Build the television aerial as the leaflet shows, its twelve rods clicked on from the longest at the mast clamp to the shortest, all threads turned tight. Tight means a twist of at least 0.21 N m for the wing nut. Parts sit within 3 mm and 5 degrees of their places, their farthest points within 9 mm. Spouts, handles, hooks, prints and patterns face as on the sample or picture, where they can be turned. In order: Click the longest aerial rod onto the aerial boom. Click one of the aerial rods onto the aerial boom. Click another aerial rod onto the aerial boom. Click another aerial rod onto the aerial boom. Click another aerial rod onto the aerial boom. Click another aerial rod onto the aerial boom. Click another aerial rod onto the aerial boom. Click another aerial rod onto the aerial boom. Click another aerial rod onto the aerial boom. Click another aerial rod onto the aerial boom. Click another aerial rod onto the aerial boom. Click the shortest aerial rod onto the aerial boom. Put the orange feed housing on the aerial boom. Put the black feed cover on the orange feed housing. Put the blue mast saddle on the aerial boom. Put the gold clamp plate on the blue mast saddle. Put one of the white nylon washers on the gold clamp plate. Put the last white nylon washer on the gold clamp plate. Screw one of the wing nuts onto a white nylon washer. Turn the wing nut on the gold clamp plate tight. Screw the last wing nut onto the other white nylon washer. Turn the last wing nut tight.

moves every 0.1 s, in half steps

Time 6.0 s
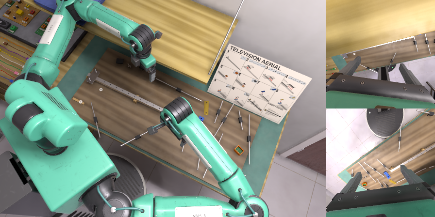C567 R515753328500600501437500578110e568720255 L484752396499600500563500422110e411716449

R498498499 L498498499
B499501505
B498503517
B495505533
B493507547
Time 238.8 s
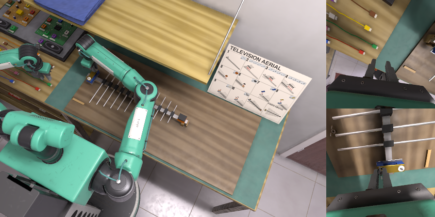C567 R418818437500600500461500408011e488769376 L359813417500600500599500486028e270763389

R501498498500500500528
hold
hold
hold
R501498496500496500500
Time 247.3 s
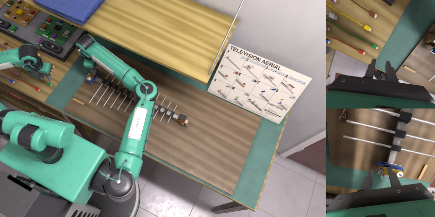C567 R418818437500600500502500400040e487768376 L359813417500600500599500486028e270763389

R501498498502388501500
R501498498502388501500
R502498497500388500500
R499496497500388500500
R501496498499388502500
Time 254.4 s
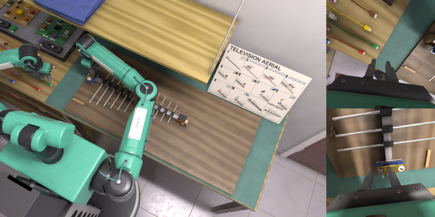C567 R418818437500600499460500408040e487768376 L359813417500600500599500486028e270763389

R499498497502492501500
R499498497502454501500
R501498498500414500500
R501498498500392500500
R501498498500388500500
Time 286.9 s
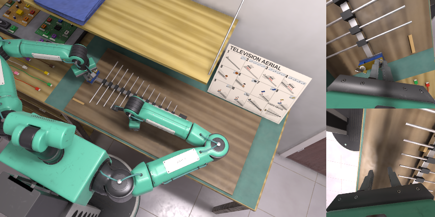C567 R476817359500600500506500600040e558769317 L410819423500600500409500458011e317764428

L500500500502610501500
L500500500502610501500
L500500500502610501500
L500500500502610501500e499496502
L501500498502608501500
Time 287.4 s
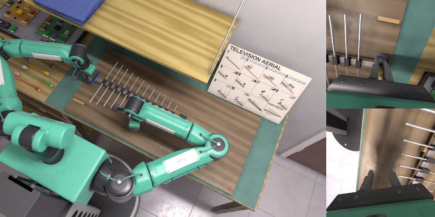C567 R476817359500600500506500600040e558769317 L410819423500600499416500554011e318764428

L501500498503608499500
L501500498503610499500
L501500498502610501500e499498502
L501500498502610501500
L501500498502610501500
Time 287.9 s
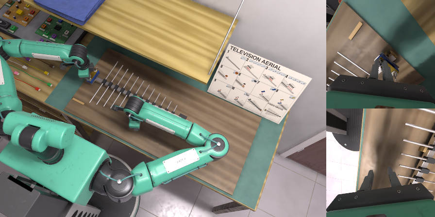C567 R476817359500600500506500600040e558769317 L410819423500600500500500600011e318764428

L501498498500610500500
L501498498500610500500e502496501
L501498498502610501500
L501498498503610499500
L501498498502608501500
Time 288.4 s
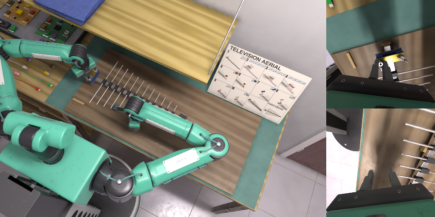C567 R476817359500600500506500600040e558769317 L410820423500600500585500553011e318764428

L501498498502608501500e499498502
L501498498500610500500
L499498497500610500500
L499498497502610501500
L499498497502610501500e503494502
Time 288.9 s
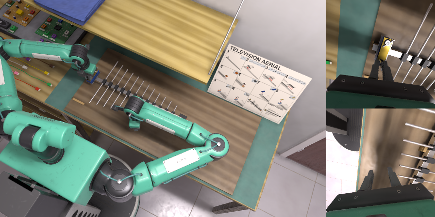C567 R476817359500600500506500600040e558769317 L410820423500600500590500457011e318764428

L499498497502608501500
L499498497502608501500
L499498497502610501500
L499498497502602501500
L498498499500566500500
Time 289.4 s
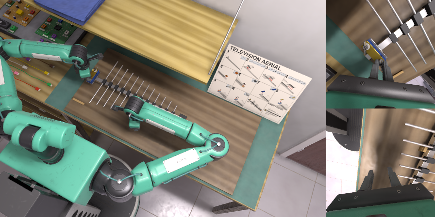C567 R476817359500600500506500600040e558769317 L410820423500600500518500402011e317764428

hold
hold
L501498498
L501498498502500501529
hold
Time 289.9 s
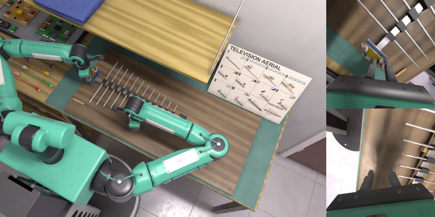C567 R476817359500600500506500600040e558769317 L410820423500600500514500401034e318764428

hold
hold
L498498499500492500500e502494501
L498498499498454499500e500494500
L499498497499414497500
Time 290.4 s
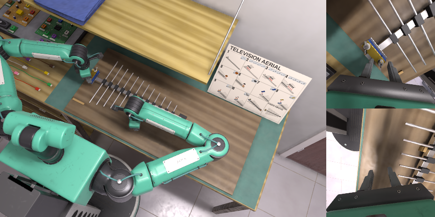C567 R476817359500600500506500600040e558769317 L410820423500600500535500406040e318763428

L499498497501392498500
L499498497500388500500
L499498497498388499500e502498501
L499498497498388499500
L498498499500388500500
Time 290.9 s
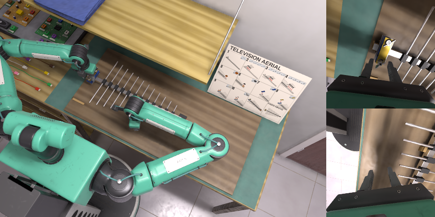C567 R476817359500600500506500600040e558769317 L410819423500600500598500482040e318764428

L500498500500388500500
L501498498499388497500e504500501
L499500497499388497500
L499498497500388500500
L498498499500388500500
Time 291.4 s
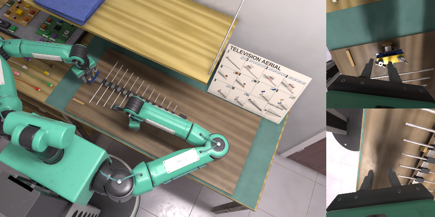C567 R476817359500600500506500600040e558769317 L410819423499600500567500575040e318764428

L501498498499388497500e500500500
L499500497499388497500
L499498497500388500500
L498498499500388500500e506498502
L499498497498388499500
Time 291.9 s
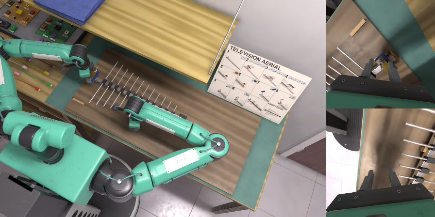C567 R476817359500600500506500600040e558769317 L410820423500600500470500595040e318764428

L499498497498388499500
L499498497500388500500
L498500499501388498500e500500500
L499500497501388498500
L499498497498388499500
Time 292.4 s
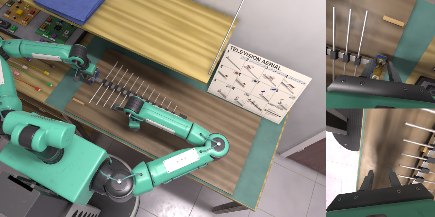C567 R476817359500600500506500600040e558769317 L410820423500600500403500524040e317765428

L501498498498388499500e506500502
L500498500500388500500
L499498497500388500500
L499498497498388499500
Re500502500 L498498499498388499500e502498501
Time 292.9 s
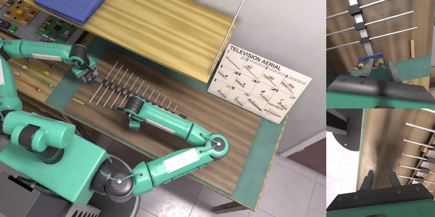C567 R476817359500600500506500600040e558769317 L410820423500600500430500429040e318765428

L498498499500396500500
L501498498500434500500
L501498498500476500500
hold
L499498497500500500460
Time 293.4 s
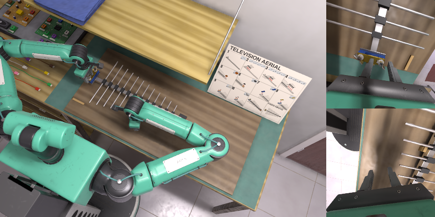C567 R476817359500600500506500600040e558769317 L410820423500600500463500407040e318765428

hold
hold
hold
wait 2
L498498499501504498500
L498498499501516498500
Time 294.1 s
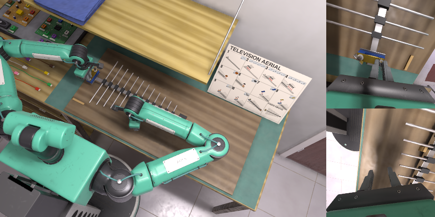C567 R476817359500600500506500600040e558769317 L410820423500600500462500408011e318765428

L498500499500534500500
L499500497502566501500
L499500497502594501500e506496502
L500500500502606501500
L500500500502608501500
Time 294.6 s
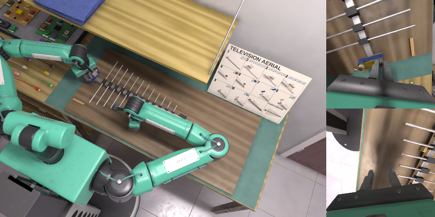C567 R476817359500600500506500600040e558769317 L410820423500600500414500449011e318765428

L500500500502608501500
L500500500502610501500e502500501
L500500500503610499500
L501500498503610499500
L503498499502610501500e503496502
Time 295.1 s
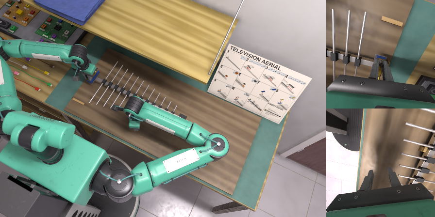C567 R476817359500600500506500600040e558768317 L410820423500600500411500545011e317765428

L503498499502610501500
L503500499501608498500
L501500498501608498500
L501500498502610501500
L501498498502610501500e503494502
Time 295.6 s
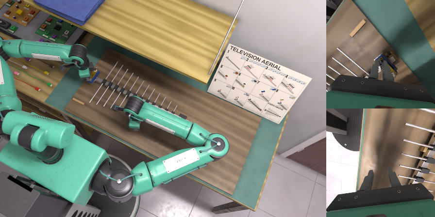C567 R476817359500600500506500600040e558768317 L410820423500600500490500600011e317765428

L502498497502610501500
L502498497500610500500
L502498497500610500500
L502498497500610500500e506498502
L502498497502610501500
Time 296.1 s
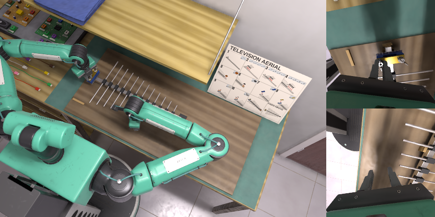C567 R476817359500600500506500600040e558769317 L410820423500600500579500562011e317764428

L502498497502610501500
L502498497502610501500
L501498496500608500500e502494501
L499498497500608500500
L499498497502610501500
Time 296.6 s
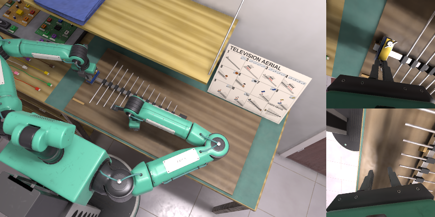C567 R476817359500600500506500600040e558769317 L410820423500600500594500467011e317763428

L499498497502610501500
L499498497502610501500
L499498497502608501500e503494502
L498498499502602501500
L498498499502566501500
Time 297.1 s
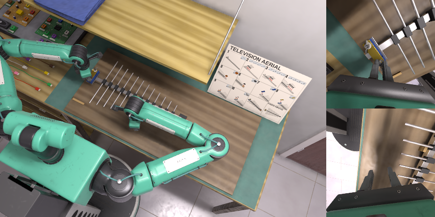C567 R476817359500600500506500600040e558769317 L410820423500600500525500403011e317763428

hold
hold
hold
L500498500502500501529
hold
